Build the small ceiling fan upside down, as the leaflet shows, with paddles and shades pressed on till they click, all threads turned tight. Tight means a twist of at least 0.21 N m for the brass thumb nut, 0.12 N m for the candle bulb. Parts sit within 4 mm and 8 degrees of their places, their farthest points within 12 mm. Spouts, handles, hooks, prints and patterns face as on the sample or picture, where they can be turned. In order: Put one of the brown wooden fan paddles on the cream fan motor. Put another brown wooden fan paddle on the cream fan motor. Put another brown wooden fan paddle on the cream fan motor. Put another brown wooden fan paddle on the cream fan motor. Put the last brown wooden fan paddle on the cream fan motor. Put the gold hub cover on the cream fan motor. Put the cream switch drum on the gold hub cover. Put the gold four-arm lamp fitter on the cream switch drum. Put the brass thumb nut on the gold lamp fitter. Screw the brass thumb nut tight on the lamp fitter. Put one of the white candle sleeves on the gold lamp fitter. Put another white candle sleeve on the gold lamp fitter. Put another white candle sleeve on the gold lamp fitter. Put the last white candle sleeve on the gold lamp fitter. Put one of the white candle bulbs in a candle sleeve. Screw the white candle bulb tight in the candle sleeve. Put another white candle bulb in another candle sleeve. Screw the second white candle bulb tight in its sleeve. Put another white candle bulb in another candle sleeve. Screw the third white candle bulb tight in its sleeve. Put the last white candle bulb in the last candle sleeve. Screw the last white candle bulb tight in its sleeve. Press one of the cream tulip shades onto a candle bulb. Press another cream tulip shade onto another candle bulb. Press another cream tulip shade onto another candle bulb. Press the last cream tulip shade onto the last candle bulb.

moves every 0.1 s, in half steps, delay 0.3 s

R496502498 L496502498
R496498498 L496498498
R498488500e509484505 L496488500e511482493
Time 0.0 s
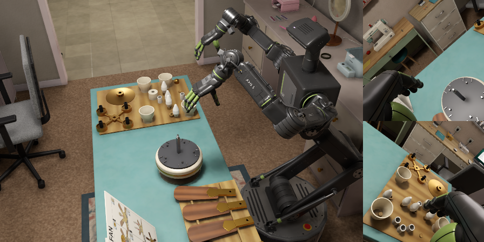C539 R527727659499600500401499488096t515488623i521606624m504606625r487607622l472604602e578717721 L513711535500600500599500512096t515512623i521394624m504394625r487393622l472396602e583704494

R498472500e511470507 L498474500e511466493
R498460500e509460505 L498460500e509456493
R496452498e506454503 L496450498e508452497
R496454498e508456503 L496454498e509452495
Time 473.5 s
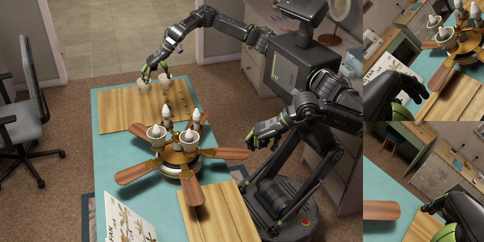C539 R464723606499600496404498473092t515492624i524597627m506602625r490540566l478539560e521686680 L561714477500600501599500483049t515485624i524422625m506421626r491460566l478461560e651695469

R465540599500510500500e538524559
R465540597500512500500
R467538597502512500500
R467540599502512498500
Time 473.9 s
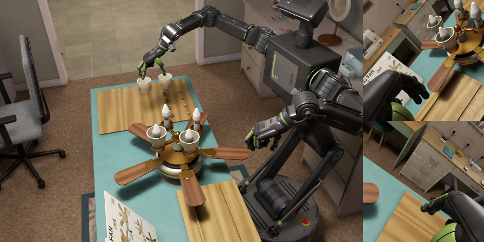C539 R457732630499600497402499482092t515492624i524597627m506602625r490540566l478539560e528692694 L561714477500600501599500483049t515485624i524422625m506421626r491460566l478461560e651695469

R465542597500512498500
R465542597500512500500
R467544595502510500500
R467546593502510500500
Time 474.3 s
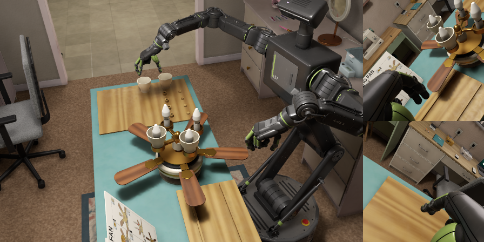C539 R450740652500600498400499491092t515492624i524597627m506602625r490540566l478539560e533697700 L561713477500600501599500483049t515485624i524422625m506421626r491460566l478461560e651695469

R467548595502512500500
R467550593502510500500e516508516
R468556589500510500500
R470562583500510500500
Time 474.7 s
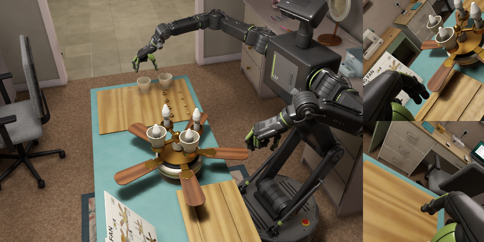C539 R443749673500600498400500499092t515492624i524597627m506602625r490540566l478539560e535701703 L561713477500600501599500483049t515485624i524422625m506421626r491460566l478461560e651695469

R474572572502508500500
R477576558502508500500
R484564534
R490546513
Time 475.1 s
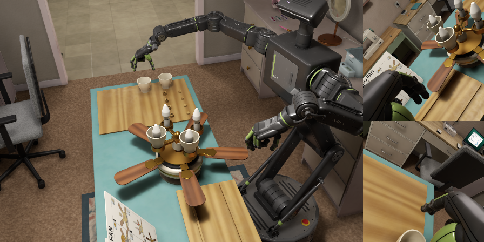C539 R438760690500600498400500506092t515492624i524597627m506602625r490540566l478539560e534703702 L561713477500600501599500483049t515485624i524422625m506421626r491460566l478461560e651695469

R494526501
hold
hold
R496502500
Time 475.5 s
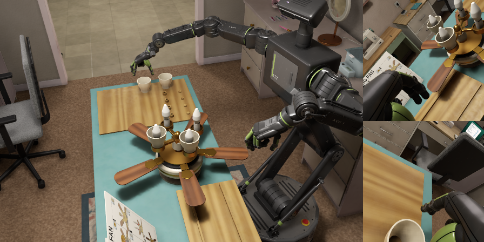C539 R435773698500600499400500509092t515492624i524597627m506602625r490540566l478539560e530708698 L561713477500600501599500483049t515485624i524422625m506421626r491460566l478461560e651695469

R496506500
R496520500
R496534500
R496542500
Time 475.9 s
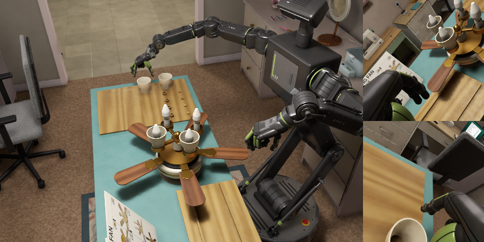C539 R435774698500600499400500509092t515492624i524597627m506602625r490540566l478539560e530708698 L561713477500600501599500483049t515485624i524422625m506421626r491460566l478461560e651695469

R494542499500500502500
R494536499
R496528500
R496516502
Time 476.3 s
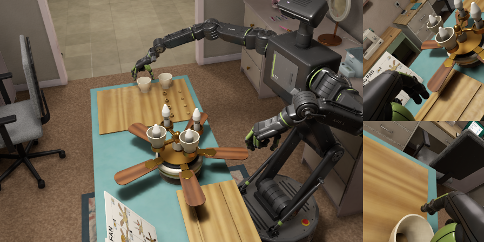C539 R436781698500600499400500510092t515492624i524597627m506602625r490540566l478539560e529711697 L561713477500600501599500483049t515485624i524422625m506421626r491460566l478461560e651695469

hold
hold
hold
hold
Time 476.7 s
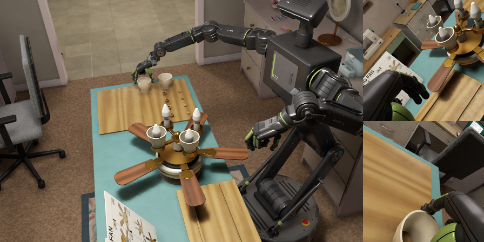C539 R435785698499600499400499510092t515492624i524597627m506602625r490540566l478539560e529713696 L561713477500600501599500483049t515485624i524422625m506421626r491460566l478461560e651695469

hold
R494502499
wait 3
Rt500506500i500502498m500495500
hold
Rt500505500m500495500
Rt500505500i500503498m500495500
R496504500t500506500i500504498m500495500
Ri500508498m500495500
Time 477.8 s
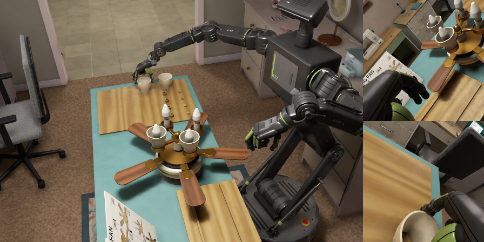C539 R435785698499600499400499510083t515498624i523596627m506597625r490540566l478539560e529713696 L561713477500600501599500483049t515485624i524422625m506421626r491460566l478461560e651695469

Rt500501500m500495500
Rt500499500m500495500
Rt500505500i500501500m500498500
Rt500515500i500495501m500496499r500501498l501501498
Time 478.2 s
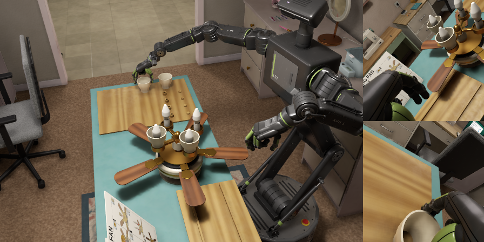C539 R436785698499600499400499510077t515503624i523599626m506591625r490540566l478539560e529713696 L561713477500600501599500483049t515485624i524422625m506421626r491460566l478461560e651695469

Rt501524499i500491502m500492499r500500497
Rt501522499i500491502m500489499r500500497l501501497
R496488500t500520498i500492501m500483498r500500497e514476520
R496464498m500482498r500500497l500500498e517466526
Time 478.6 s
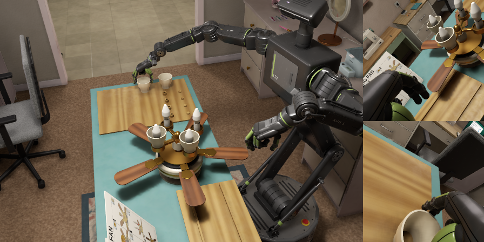C539 R435785698499600499400499510072t516508624i523598627m506593625r490541564l479539558e529713696 L561713477500600501599500483049t515485624i524422625m506421626r491460566l478461560e651695469

R504440484t500520498r500500497l500500498e532464540
R516426462t500521498i500497501r500500497l500500498
R527424439
R533432425500498498500r500501497l500501498
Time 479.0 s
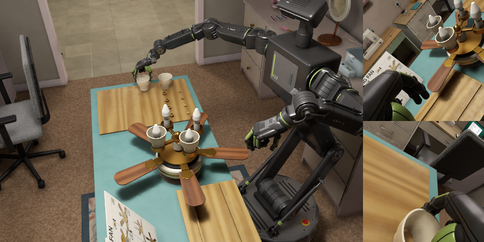C539 R436778696499600499400499510070t516508625i524593627m506592625r490540561l479540555e530708698 L561714477500600501599500483049t515485624i524422625m506421626r491460566l478461560e651695469

R535440417
R538446414500498500500
R540450412500498500500r500501499l500501498
R540452410500498498500
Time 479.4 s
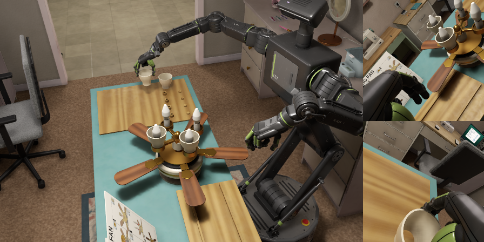C539 R444762681499600499400499509070t516508625i524595627m506592625r490541557l478541553e536703704 L561713477500600501599500483049t515485624i524422625m506421626r491460566l478461560e651695469

R540454410
R541456408500498498500r499501499e506482503
R540458410e500478498
R543460406500498498500
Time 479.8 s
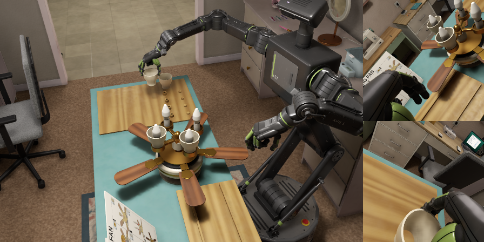C539 R452752665499600499400499508070t516508625i524595627m506592625r490542556l478542551e538702705 L561713477500600501599500483049t515485624i524422625m506421626r491460566l478461560e650695469

R543462408500498498500
R540460410
R543460408
R543460408498498498500e481468470
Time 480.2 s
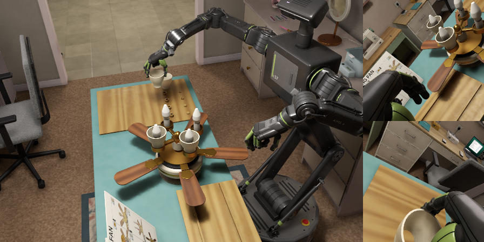C539 R462743645499600500400499507070t516508625i524595627m506592625r490542556l478542551e534697702 L561713477500600501599500483049t515485624i524422625m506421626r491460566l478461560e650695469

R541462408e480462464
R541460408500498500500e479464457
R543460408e479462451
R543460408500498500500e482460446
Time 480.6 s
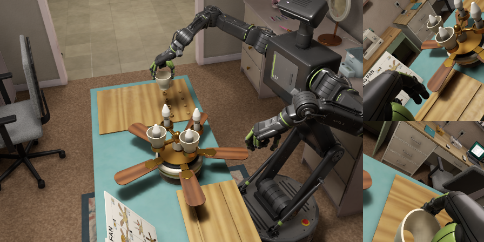C539 R472733625499600499400499506070t516508625i524595627m506592625r490542556l478542551e528692694 L561713477500600501599500483049t515485624i524422625m506421626r491460566l478461560e651695469

R543460408e485456440
R543462408500498498500
R540462410500498498500
R541462408
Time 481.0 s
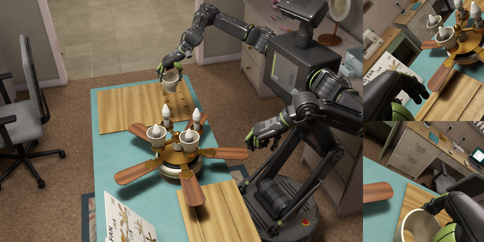C539 R483723603498600500400498505070t516508625i524595627m506592625r490542556l478542551e521681676 L561714477500600501599500483049t515485624i524422625m506421626r491460566l478461560e651695469

R541464408498498500500e503456424
R543464408
R543466408500498500500
R543468406
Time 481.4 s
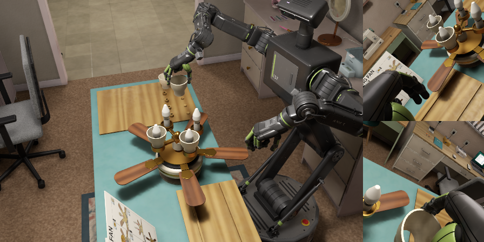C539 R492715586499600500400499504070t516508625i524595627m506592625r490542556l478542551e519675662 L561714477500600501599500483049t515485624i524422625m506421626r491460566l478461560e651695469

R541476408500498500500
R540486410e525472420
R532504431498498498500
R516524464
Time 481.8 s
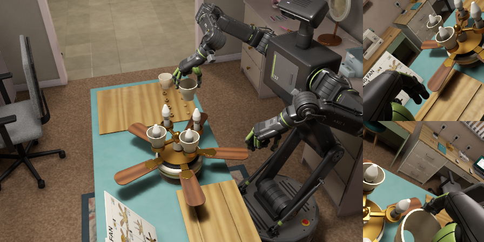C539 R502707565499600500400499502070t516508625i524595627m506592625r490542556l478542551e520668642 L561714477500600501599500483049t515485624i524422625m506421626r491460566l478461560e651695469

R501530490t499521498i499496501m500483499r500501500
R494516501
hold
hold
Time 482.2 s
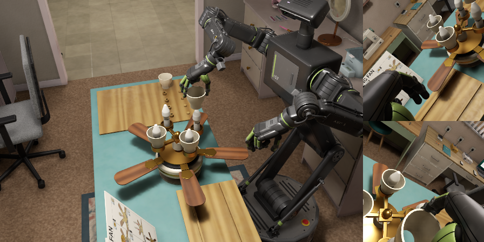C539 R508710553500600499400500501071t515508625i524595627m506592625r490543556l478542551e523667628 L561714477500600501599500483049t515485624i524422625m506421626r491460566l478461560e650695469

hold
R502516498498500504500
R504534498495500506500
R502558500496500502500
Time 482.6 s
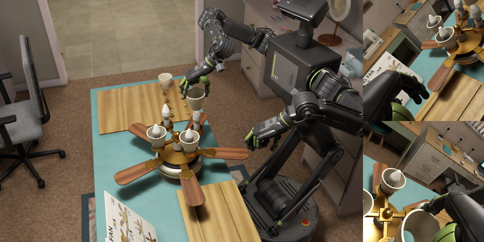C539 R508710553500600499400500501071t515508625i524596627m506592626r490543556l478542551e523668628 L561714477500600501599500483049t515485624i524422625m506421626r491460566l478461560e651695469

R498576502
R496584500e490522501
R494578499
R496558500
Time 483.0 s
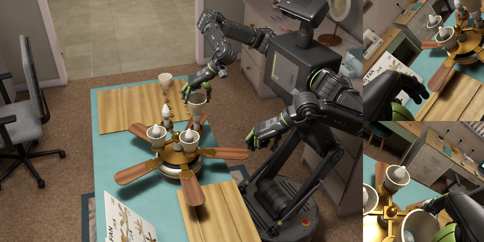C539 R509719553497600497400497501071t515508625i524596627m506592626r490543556l478542551e521670629 L561714477500600501599500483049t515485624i524422625m506421626r491460566l478461560e651695469

R498540500500500502500
R500524500499500510500
R504516500500500518500
R508512501500500522500
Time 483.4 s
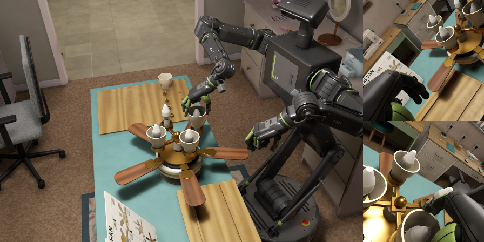C539 R509733553497600497400497501071t515508625i524596627m506592626r490543556l478542551e519677628 L561714477500600501599500483049t515485624i524422625m506421626r491460566l478461560e651695469

R510512499500500520500
R506512501501500512500
R502508500
R500506500
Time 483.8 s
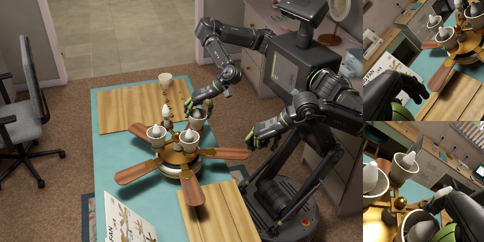C539 R510736553484599496401484501071t515508625i524596627m506592626r490543556l478542551e519677625 L561714477500600501599500483049t515485624i524422626m506421626r491460566l478461560e651695469

R502504500
R504504500
hold
R498504500500500496500
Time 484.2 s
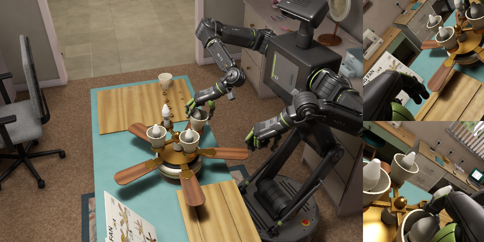C539 R511737553480598497402480501071t515508625i524596627m506592626r490543556l478542551e520677623 L561714477500600501599500483049t515485624i524422625m506421626r491460566l478461560e650695469

R494506499501500492500
R488506501500500486500
R484506500498500480500
R482506500500500480500
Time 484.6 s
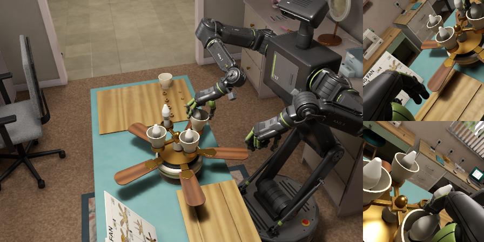C539 R512737553482598497402482501071t515508625i524596627m506592626r490543556l478542551e520678623 L561714477500600501599500483049t515485624i524422625m506421626r491460566l478461560e650695469

R482504500500500482500e498494514
Rt501521498i498495500e501490510
hold
hold
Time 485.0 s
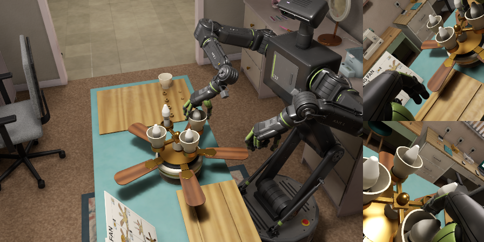C539 R509738553494600497400494501071t515508625i524596627m506592626r490543556l478542551e518680626 L561714477500600501599500483049t515485624i524422625m506421626r491460566l478461560e651695469

hold
R496510500t502527496i499494501m501480497
R496516500t503544489i499485501m500472494r500500501l500500501
R496518500t505552484i499479501m500467492
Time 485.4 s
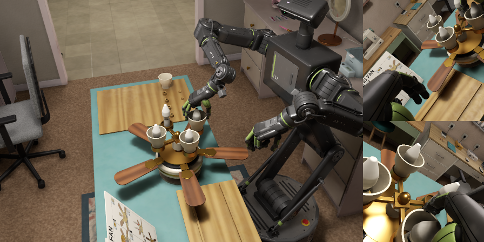C539 R509738553497600497400497501070t515508625i522594627m506592626r490543556l478542551e518679627 L561714477500600501599500483049t515485624i524422626m506421626r491460566l478461560e651695469

R496524500t505553483i499478501m500465492r500500499
R496528502t505553482i499478500r500500499l501500499
R496534502i498479500
R496538502i498477500m499468493
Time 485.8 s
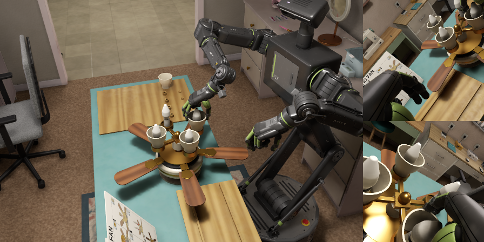C539 R509739553497600496400497501068t515509625i523592627m506591625r490543557l478542552e518680627 L561713477500600501599500483049t515485624i524422625m506421626r491460566l478461560e651695469

R496542502
hold
hold
hold
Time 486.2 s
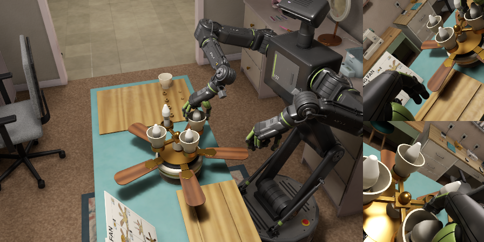C539 R509739553496600495400496502067t515509624i523591627m506591625r490543556l478542551e517681627 L562713477500600501599500483049t515485624i524422625m506421626r491460566l478461560e650695469

R498532502t504547487i499482501m500472495
R498526502t503539491i499487500m500476496r500501499
R498518500t502531495i499492501m500481498
R498510500t502524497i500495500m500484498
R498504502t501521498i500497501m501485499
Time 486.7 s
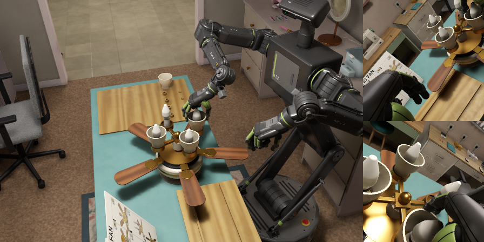C539 R509739553496600495400496502067t515509624i523591627m506591625r490543556l478542551e517681627 L562714477500600501599500483049t515485624i524422625m506421626r491460566l478461560e650695469

R498498502t501519498i500497500m501486499
R498498500t501517499i500498500m500487499
Rt500516499i500499500m500488499
Rt500515499
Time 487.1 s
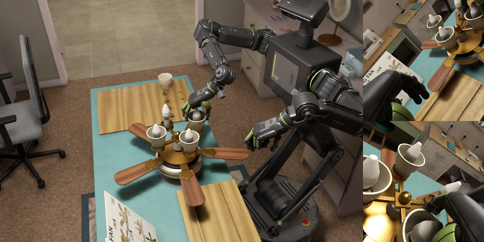C539 R509739553497600497400497501069t515508624i523593627m506591625r490544555l478542550e517681627 L561714477500600501599500483049t515485624i524422625m506421626r491460566l478461560e650695469

Rm500489499
Rt500510500m500491500
R498498500t500503500i500499500m500497500
Rt500499500i500501500m500501500
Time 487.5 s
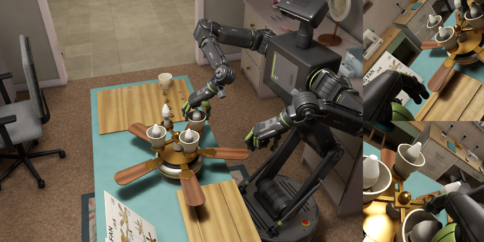C539 R509739553497600497400497501070t515508624i524594627m506592625r490544555l478542550e517680627 L561714477500600501599500483049t515485624i524422625m506421626r491460566l478461560e651695469

R498496500t500497500i500503500m500503500
R496494502t500495500m500504500
R495480506t500484500i500508499m500510500r500498504l500499503
R492464515500504498500t500487500i500508498r500496505
R483466546500514498500m501503500r500498504l501498506e506464539
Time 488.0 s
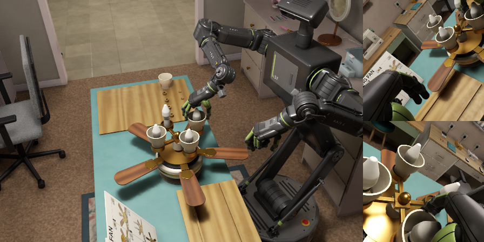C539 R509738552497600496400497501075t515506624i524596626m506595625r490544555l478542550e518680627 L561714477500600501599500483049t515485624i524422625m506421626r491460566l478461560e651695469

R473478579500524500500i500499500r500500502l500499503e501470563
R469496597502528500500r500500502
R468510601502528498500m500499500r500500502l500500502
R466520601500528498500r500500502
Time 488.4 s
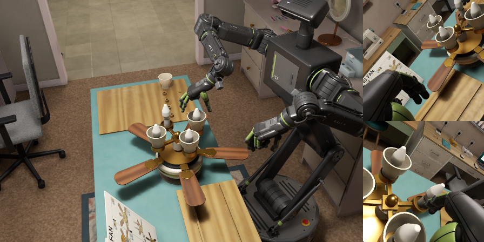C539 R507731559497600497400497508096t515492624i524604625m506603625r490541560l479540555e518676631 L561714477500600501599500483049t515485624i524422625m506421626r491460566l478461560e651695469

R469526599500530498500r500500502e499506578
R471530597502530498500r500500502l500500502e504506575
R469530597502528500500r500500502e507510577
R469532597502528500500r500500502l501500501e509516580
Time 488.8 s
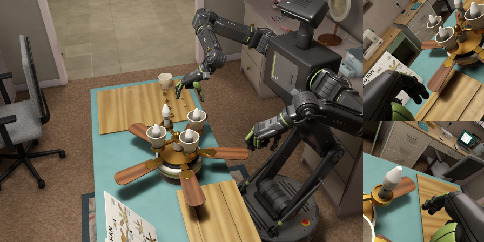C539 R500733584497600497405498532095t515492624i524602625m507602625r490541563l478540558e516678652 L561713477500600501599500483049t515485624i524422625m506421626r491460566l478461560e651695469

R469534597502528498500e513516580
R469536599500528498500
R469538597500528498500r500500501
R469536595502528500500
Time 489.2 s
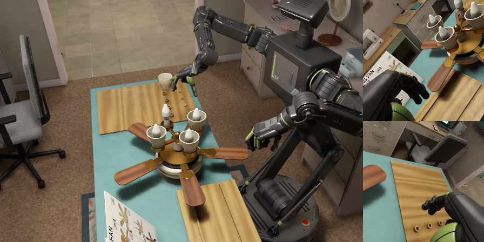C539 R494740606497600499414498552095t515492624i524602625m507602625r490541565l479540559e518681667 L561713477500600501599500483049t515485624i524422625m506421626r491460566l478461560e651695469

R469536597502528500500
R469536595500528498500e532522570
R469536597500528498500e535518564
R469536597500528500500
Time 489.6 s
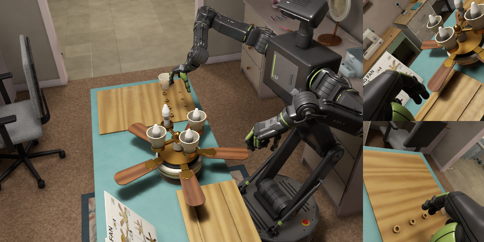C539 R489746624497600499426498567095t515492624i524602625m507602625r490541566l479540559e520687678 L561714477500600501599500483049t515485624i524422625m506421626r491460566l478461560e651695469

R471536595502528500500
R471538595502528500500
R469536597502530500500
R469536597500528498500
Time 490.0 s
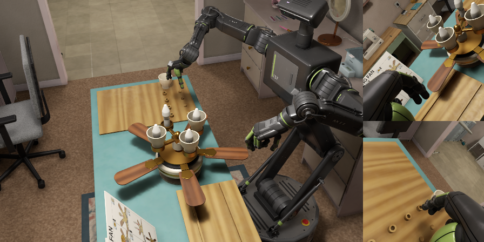C539 R482754648498600499443499582095t515492624i524602625m507602625r490541566l479540559e528693693 L561713477500600501599500483049t515485624i524422625m506421626r491460566l478461560e651695469

R469536595500528498500
R471536595500528500500e534514536
R469536597500528500500e531510532
R469536595502528500500
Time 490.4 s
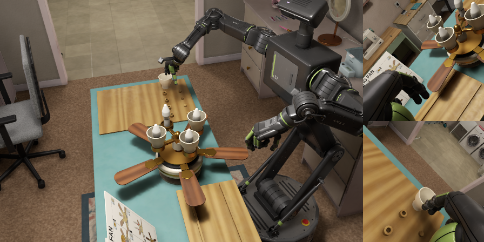C539 R477761667499600500460500592095t515492624i524602625m507602625r490541566l479540559e532697699 L561713477500600501599500483049t515485624i524422626m506421626r491460566l478461560e651695469

R471536595502528500500
R471534593500528500500
R472530585500526500500
R479524564502518500500
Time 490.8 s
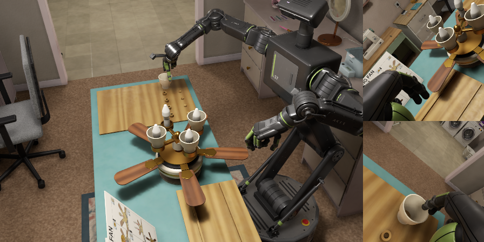C539 R470769691499600500483500599095t515492624i524602625m507602625r490541566l479540559e535701703 L561713477500600501599500483049t515485624i524422625m506421626r491460566l478461560e650695469

R485518541502512500500
R492510519
R495504506
hold
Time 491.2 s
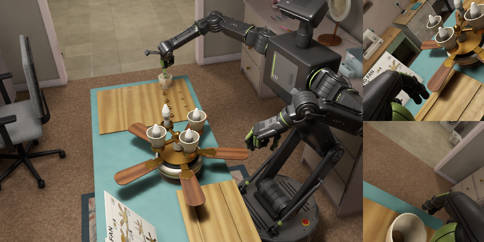C539 R466774706499600500498500600095t515492624i524602625m507602625r490541566l479540559e534703702 L561713477500600501599500483049t515485624i524422625m506421626r491460566l478461560e651695469

hold
R496518500
R496536500
R496544500
R496542500
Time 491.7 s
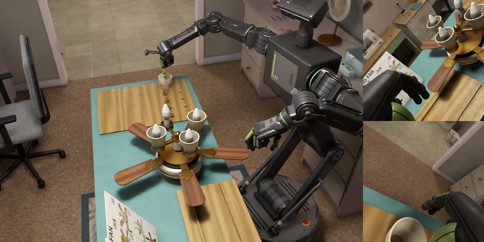C539 R466774706499600500498500600095t515492624i524602625m507602625r490541566l479540559e533703701 L561713477500600501599500483049t515485624i524422625m506421626r491460566l478461560e651695469

R496536500
R498526500498500500500
R496514500
hold
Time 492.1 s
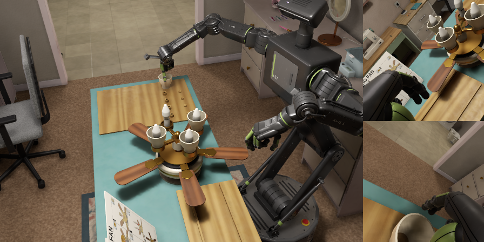C539 R466783707499600500498500600095t515492624i524602625m507602625r490541566l479540559e531706699 L561713477500600501599500483049t515485624i524422625m506421626r491460566l478461560e651695469

hold
hold
Rt500505500i500494500m500495500
hold
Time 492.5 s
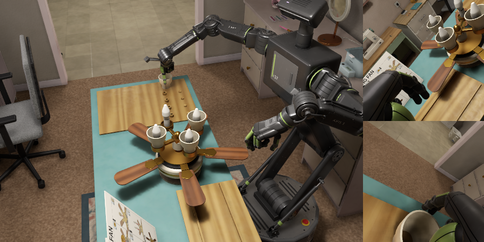C539 R466786707499600499498501600095t515492624i524602625m507602625r490541566l479540559e531706699 L561713477500600501599500483049t515485624i524422625m506421626r491460566l478461560e651695469

Rt500504500i500495500m500495500
Rt499504500i500495500m500495500
Rt499505500i500495500m500495500
Ri500495500m500495500
Rt500504500i500495500m500495500
